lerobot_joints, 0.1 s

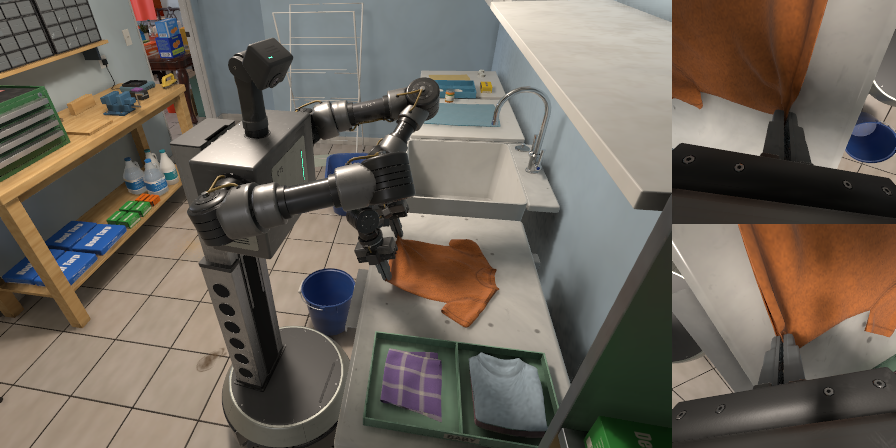R joints 105 -13 -119 121 -68 -18 131, 404 -3 899, 35 0 -94, 94 0 35, 3. L joints 105 19 -130 142 -65 -35 117, 402 208 900, 34 0 -94, -94 0 -34, 3. Torso joints 740. Base. Camera 556 -858 1713, -27 77 -58, 95 30 -4
{"right_j1.pos": 105.4, "right_j2.pos": -12.9, "right_j3.pos": -119.3, "right_j4.pos": 121.1, "right_j5.pos": -67.5, "right_j6.pos": -18.4, "right_j7.pos": 131.4, "right_grip.pos": 2, "left_j1.pos": 105.4, "left_j2.pos": 19.1, "left_j3.pos": -130.2, "left_j4.pos": 142.4, "left_j5.pos": -65.2, "left_j6.pos": -34.8, "left_j7.pos": 117.3, "left_grip.pos": 3, "t1.pos": 739.5, "forward.pos": 0.0, "left.pos": 0.0, "turn_left.pos": 0.0}

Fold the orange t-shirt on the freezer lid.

{"right_j1.pos": 103.0, "right_j2.pos": -13.2, "right_j3.pos": -119.7, "right_j4.pos": 121.0, "right_j5.pos": -67.3, "right_j6.pos": -18.7, "right_j7.pos": 131.5, "right_grip.pos": 0, "left_j1.pos": 102.9, "left_j2.pos": 18.9, "left_j3.pos": -130.8, "left_j4.pos": 142.4, "left_j5.pos": -64.7, "left_j6.pos": -35.5, "left_j7.pos": 117.2, "left_grip.pos": 0, "t1.pos": 743.1, "forward.pos": 0.0, "left.pos": 0.0, "turn_left.pos": 0.0}
